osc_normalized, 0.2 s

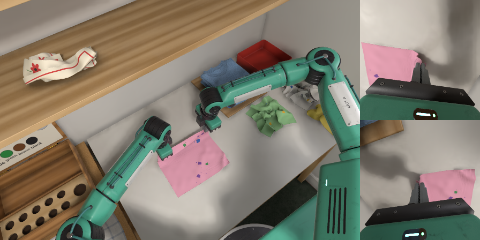R 593 -70 63, 12 0 -99, -99 2 -12, 3. L 595 144 62, 11 0 -99, 99 -1 11, 2. Base. Camera 134 279 938, 52 -26 -81, -53 -84 -7

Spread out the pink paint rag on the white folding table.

[-0.098, 0.000, 0.080, -0.007, -0.082, -0.001, 1.00, -0.098, 0.000, 0.081, 0.000, -0.078, 0.000, 0.98, 0.000, 0.000, 0.000]
